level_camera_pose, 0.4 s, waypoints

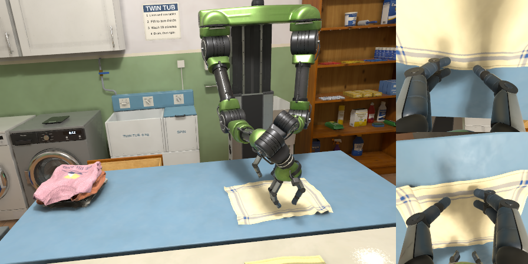R 278 556 871, -3 100 -1, -99 -3 -10, 42, tips 0 -30 145, 12 29 147, -12 29 146. L 263 556 1092, -1 100 0, -100 -1 -10, 41, tips 0 30 145, 12 -29 146, -12 -28 147. Base. Camera 1458, -2 31 95, 100 6 0
R570639468497600499401497490042t500500500i500500500m500500500 L566639523499600500400499490041t500500500i500500500m500500500 B500500500

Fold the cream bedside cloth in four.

R569648468497600499401497489042i500500499 L564648524499600500401499489041
